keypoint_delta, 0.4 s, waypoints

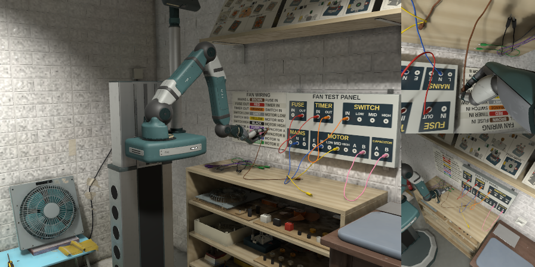R 310 234 1756, 92 -33 20, 12 74 66, 1, tips 16 35 124, 17 57 126, 7 44 64. Base. Camera 457, 0 14 99, 100 1 0

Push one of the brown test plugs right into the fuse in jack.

R517405481514550502509547492t501508498i501492497m500500499 B500500500
